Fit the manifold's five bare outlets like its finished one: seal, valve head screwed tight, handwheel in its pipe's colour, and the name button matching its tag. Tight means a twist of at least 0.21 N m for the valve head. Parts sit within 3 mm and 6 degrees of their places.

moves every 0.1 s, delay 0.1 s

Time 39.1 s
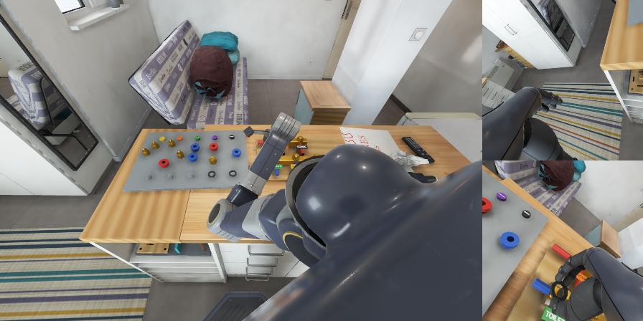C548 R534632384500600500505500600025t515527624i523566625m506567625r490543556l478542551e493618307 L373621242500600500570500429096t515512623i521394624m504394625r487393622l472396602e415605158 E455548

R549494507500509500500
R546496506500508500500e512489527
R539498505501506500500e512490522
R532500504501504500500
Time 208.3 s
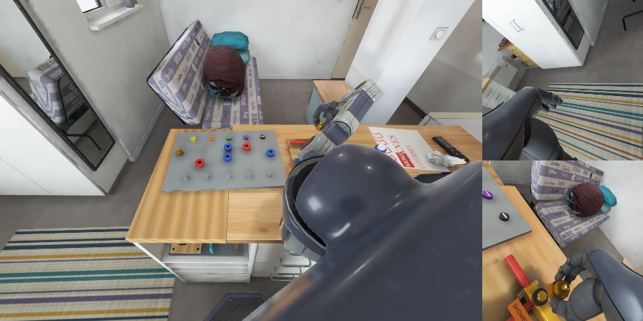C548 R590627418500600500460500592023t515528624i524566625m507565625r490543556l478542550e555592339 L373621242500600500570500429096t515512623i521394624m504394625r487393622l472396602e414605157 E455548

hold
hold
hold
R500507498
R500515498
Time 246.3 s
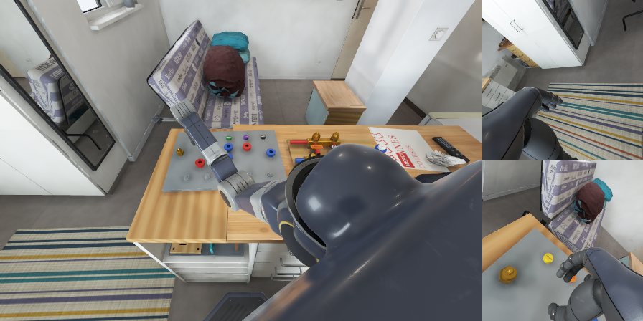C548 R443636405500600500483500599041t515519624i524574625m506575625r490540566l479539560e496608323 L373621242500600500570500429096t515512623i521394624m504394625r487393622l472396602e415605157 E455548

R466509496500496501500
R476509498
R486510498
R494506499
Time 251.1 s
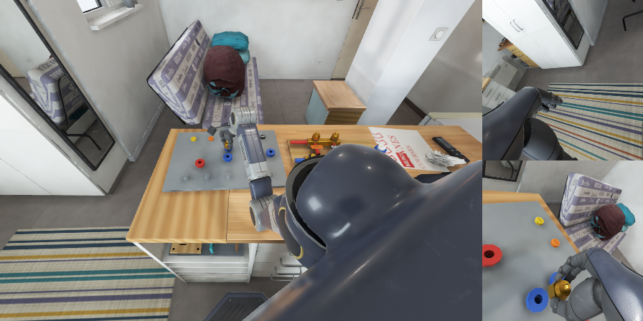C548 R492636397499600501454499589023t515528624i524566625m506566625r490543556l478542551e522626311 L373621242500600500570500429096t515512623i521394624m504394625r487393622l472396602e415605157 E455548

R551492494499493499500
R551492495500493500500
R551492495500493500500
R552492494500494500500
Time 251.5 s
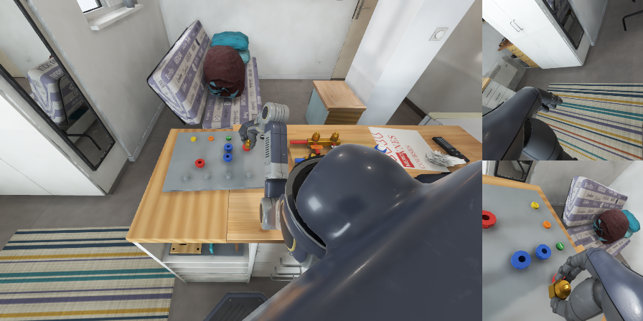C548 R514633395500600501445499583023t515528624i524566625m506566625r490543556l478542551e529625313 L373621242500600500570500429096t515512623i521394624m504394625r487393622l472396602e415605157 E455548

R552492494499494500500
R551492494499493500500
R551492494500493500500
R551492494500494500500
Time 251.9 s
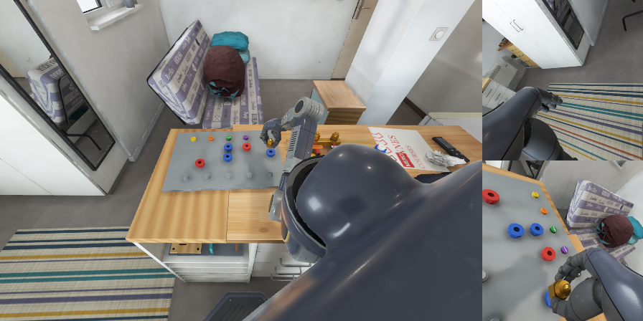C548 R537629392500600500436500577023t515528624i524566625m506566625r490543556l478542551e537622317 L373621242500600500570500429096t515512623i521394624m504394625r487393622l472396602e414605157 E455548

R551492494500494500500
R551492494500493500500
R549493494500494500500
R546495494500496499500
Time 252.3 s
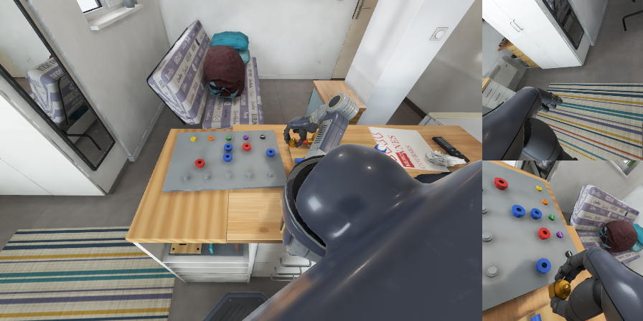C548 R560626390499600501429499570023t515528624i524566625m506566625r490543556l478542551e548616322 L373621242500600500570500429096t515512623i521394624m504394625r487393622l472396602e414605157 E455548

R539497495500497499500
R532499496
R523502497
R515504497500500500500
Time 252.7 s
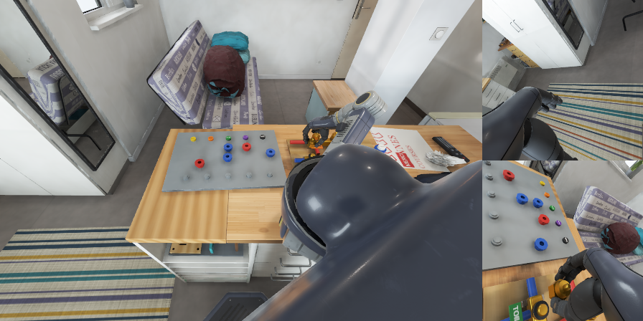C548 R576626388500600500426500568023t515528624i524566625m506566625r490543556l478542551e555612323 L373621242500600500570500429096t515512623i521394624m504394625r487393622l472396602e414605158 E455548

R508502498
hold
hold
hold
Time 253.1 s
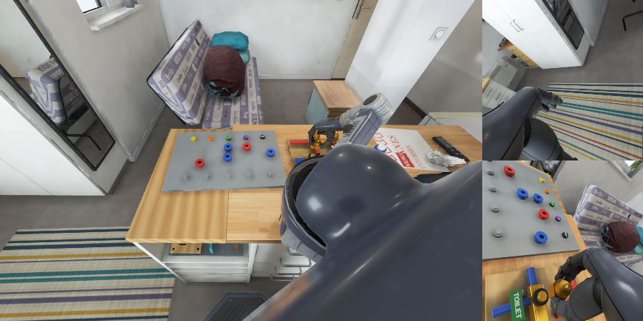C548 R579627388500600500426500568023t515528624i524566625m506566625r490543556l478542551e557611323 L373621242500600500570500429096t515512623i521394624m504394625r487393622l472396602e414605158 E455548

hold
Rt502516495m500491496
R499499498
hold
R499499498
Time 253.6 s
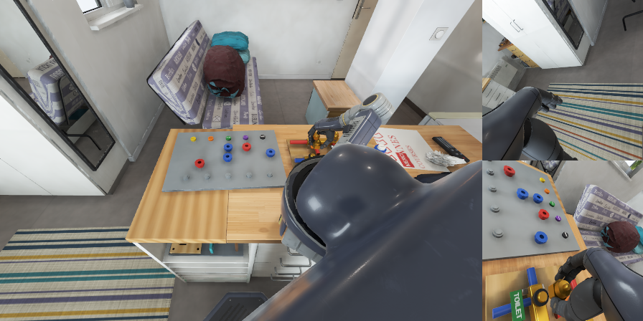C548 R578627388500600500426500568023t515528624i524566625m506566625r490543556l478542551e556611323 L373621242500600500570500429096t515512623i521394624m504394625r487393622l472396602e414605158 E455548

hold
hold
R501507498
R501514498
R500517498
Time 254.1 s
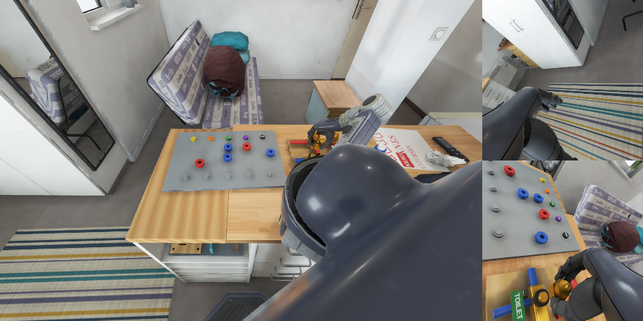C548 R578630388500600500426500568023t515528624i524566625m506566625r490543556l478542551e556613322 L373621242500600500570500429096t515512623i521394624m504394625r487393622l472396602e414605158 E455548

R500517498
R500515498
R501511499
R500508499
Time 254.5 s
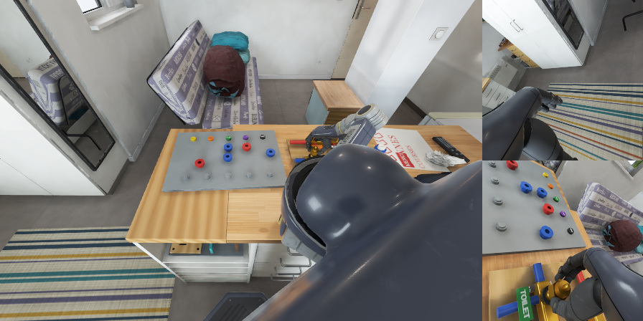C548 R578637387500600500426500568023t515528624i524566625m506566625r490543556l478542551e554615320 L373621242500600500570500429096t515512623i521394624m504394625r487393622l472396602e414605158 E455548

R500505498
R500504499
R501503499
R500502499
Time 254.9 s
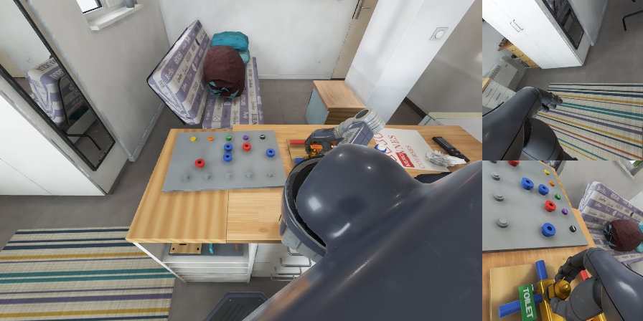C548 R578640387500600500426500568023t515527624i524565625m506566625r490543556l478542551e554616319 L373621242500600500570500429096t515512623i521394624m504394625r487393622l472396602e414605158 E455548

hold
hold
R500500499500505500500
R500499499500514500500
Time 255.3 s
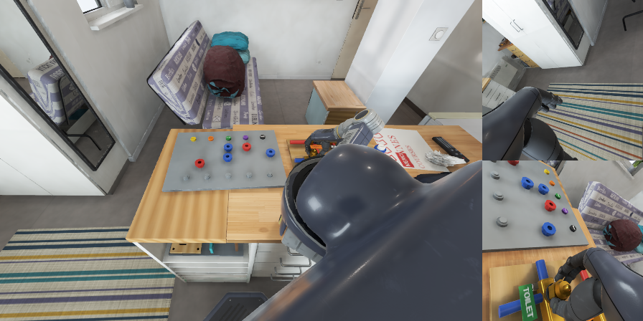C548 R578640388500600500428500570023t515527624i524565625m506566625r490543556l478542551e553616319 L373621243500600500570500429096t515512623i521394624m504394625r487393622l472396602e414605158 E455548

R500500499499531500500
R500500499499547500500
R500500499500554500500
R500500499500555499500t503517495
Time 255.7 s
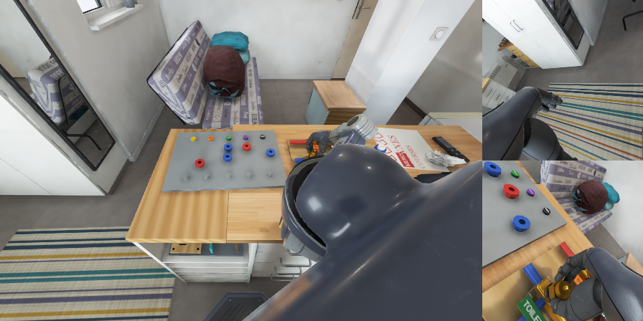C548 R578640388499600500483500599023t514528624i524565625m506566625r490543556l478542551e543625311 L373621243500600500570500429096t515512623i521394624m504394625r487393622l472396602e414605158 E455548

R500500499500555499500
R500500499500555500500
R500500499500555500500
R500500499500555499500
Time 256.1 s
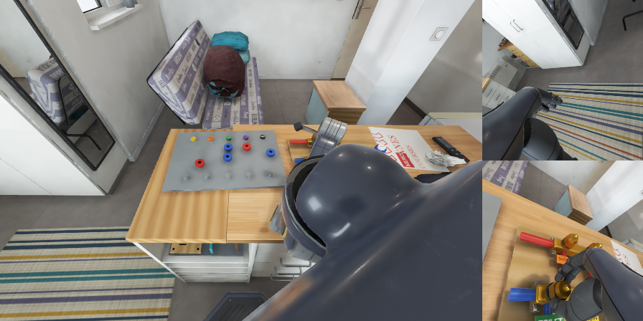C548 R578640388499600500562500578023t515528624i524565625m506566625r490543556l478542551e533628307 L373621242500600500570500429096t515512623i521394624m504394625r487393622l472396602e414605158 E455548

R501500499500555499500e491492518
R501499499499552500500
R501499499499537500500
R500500499500520500500t502513497i499494498m500494498
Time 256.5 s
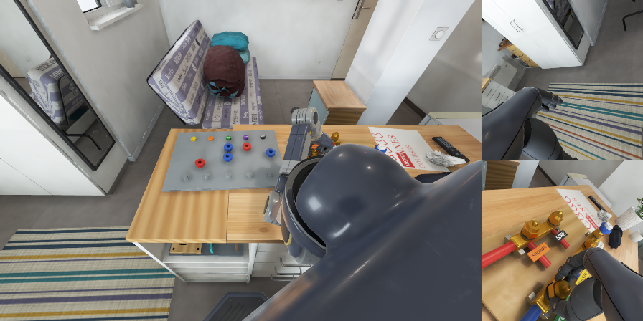C548 R578640388500600500598500518023t515528624i524565625m506566625r490543556l478542551e529623316 L373621242500600500570500429096t515512623i521394624m504394625r487393622l472396602e414605157 E455548

R500499498500504500500t501504499i500498499m500498499
R500499498499489500500t500499500i500501500m500501500
R500500498499469500500t500498500i500502500m500502500
R500500498500453500500t499497500i500503500m500503500
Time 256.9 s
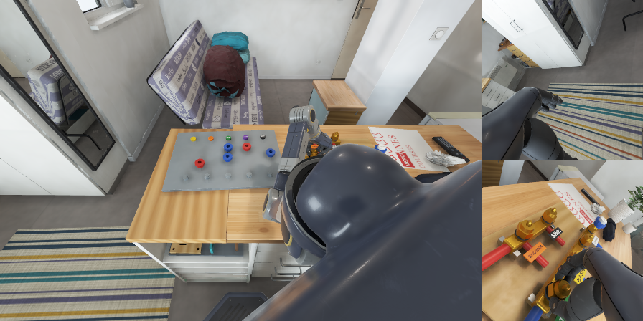C548 R578640388500600500594500534026t516526624i524567625m507568625r490543556l478542551e530625313 L373621242500600500570500429096t515512623i521394624m504394625r487393622l472396602e414605157 E455548

R501499498500446501500t499496500i500503500m500504500
R501499499500445501500
R501499500501445500500m500501500
R501500500501445500500i500501500r500499502l500499502
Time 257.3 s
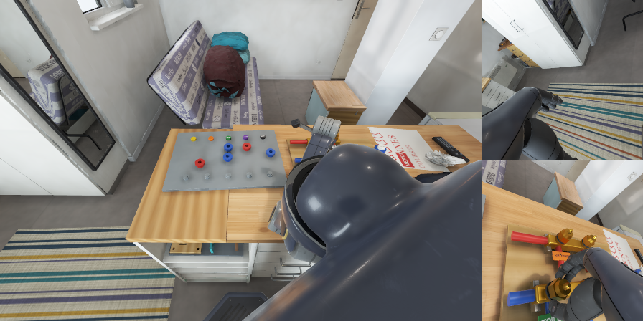C548 R578640387500600499538501592033t515523624i524570625m507572625r490543556l478542551e535628307 L373621242500600500570500429096t515512623i521394624m504394625r487393622l472396602e414605158 E455548

R501500500501445501500r500499504l500499503
R501499500501445501500t500504500i499496500m500497500r500498510l501497509
R501498500501445501500m500496500
R501498499501448501500t500504500i500496500m500496500
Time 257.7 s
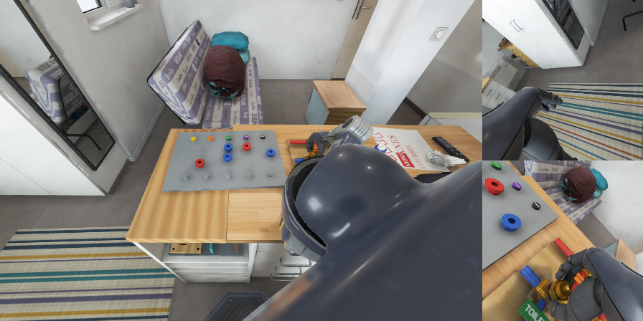C548 R578640388501600499457501590028t516525624i524568625m507569625r490540565l479539558e547622315 L373621242500600500570500429096t515512623i521394624m504394625r487393622l472396602e414605158 E455548

R501498499501463501500t500501500i500499500m499500500l500500501
R501499499500480501500t500506498i500498499m500498499r500500499l500500499
R500499499500497500500t500512497i499495499m500496499r500500497l501500497
R500499499500512500500t500508498i499497499m500498499
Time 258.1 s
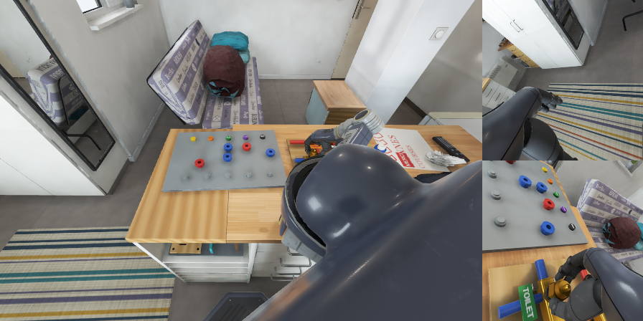C548 R578640387500600500429500570025t516527624i524566625m506567624r490540565l479539559e553616319 L373621242500600500570500429096t515512623i521394624m504394625r487393622l472396602e414605158 E455548

R499499499500531500500m500498499r500500497l501501497
R500499499500546500500t501509498i499496499m500497499r500500497l501501497
R500499499500553500500t501510498
R500499499500555500500t502512497i500495499m500496499r500500497l500500498
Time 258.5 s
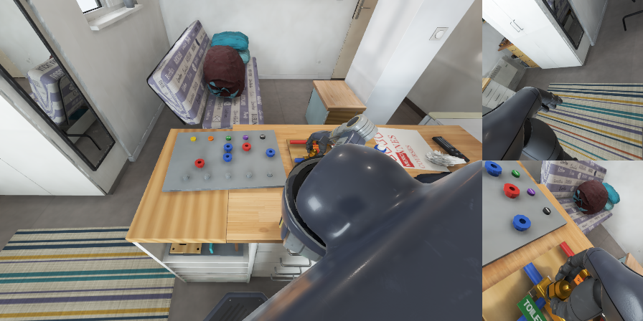C548 R578640388500600499483501599024t515527624i523566625m506567624r490540561l479540555e543625312 L373621243500600500570500429096t515512623i521394624m504394625r487393622l472396602e414605158 E455548

R500499499500555500500t502513496i499494498m499495498l500500498
R501499499500555499500t503513496m499494497r500501497l500500498
R501499499500555499500t503514496i499492498m500492497r500501497l500501498
R501499499500555499500t502514497m500492498e488497508
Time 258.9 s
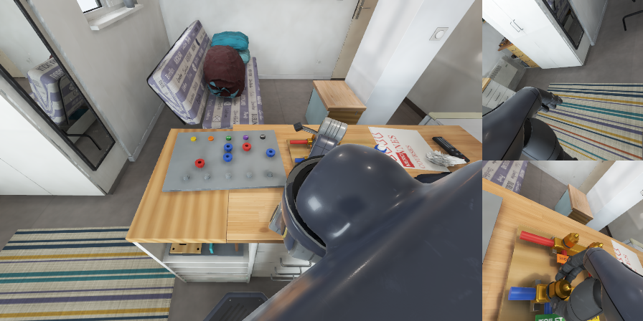C548 R578640387499600500562501579023t516529623i523567625m506567624r490541558l479540552e533628307 L373621242500600500570500429096t515512623i521394624m504394625r487393622l472396602e414605158 E455548

R501499499500555500500t501514497i499491498r500501498l500501499
R501499499500552500500
R501499499500537499500
R501499498500520499500t500511497i499494498m500495498r500501499
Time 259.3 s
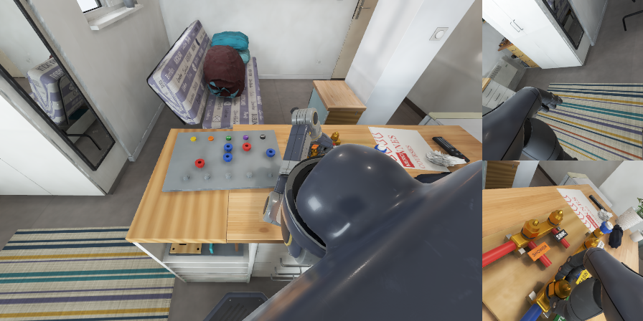C548 R578640387500600500598500518023t516528624i524566625m506566625r490542556l478541551e529624315 L373621242500600500570500429096t515512623i521394624m504394625r487393622l472396602e414605157 E455548

R501499498500504500500t500504499i500498499m500498499r500501500
R501499498500489500500t500499500i500501500m500501500r500499500
R501499498500469500500t500498500i500502500m500502500
R500499499499453501500t499497500i500504500m500504500r500499500
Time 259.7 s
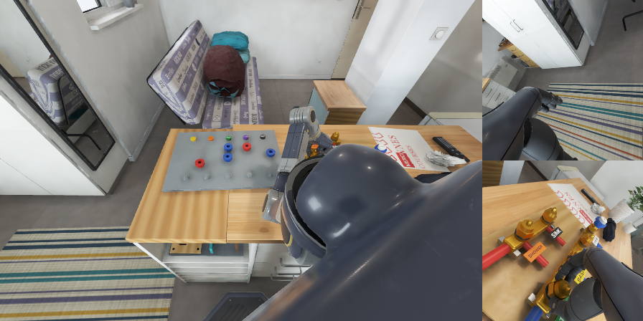C548 R578640387500600500594500534026t517526624i524568625m506567625r490541556l478541551e530625313 L373621242500600500570500429096t515512623i521394624m504394625r487393622l472396602e414605157 E455548

R500499499500446500500m500504500
R500500500501445500500t500498500
R501500500501445500500t500498500r500499502l500500502
R501499500501445501500t499498500i500501500r500499506l500499503
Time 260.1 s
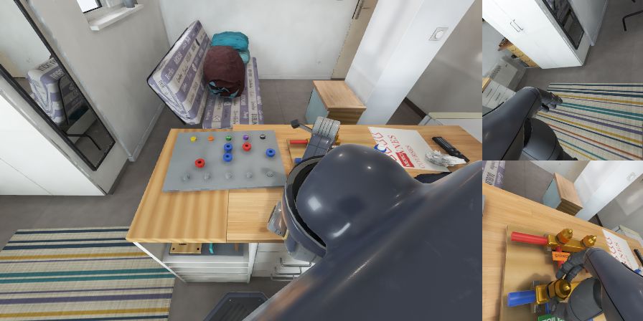C548 R578640388500600499539501592032t516524624i524571625m506571625r490541557l478541552e535628307 L373621242500600500570500429096t515512623i521394624m504394625r487393622l472396602e414605158 E455548

R501499499501445501500t499498500r500500505l501497504
R501499499501445501500t499504500i500497500m500497500r500500507l501498507
R501499500500445501500m500496500
R501499500500448501500
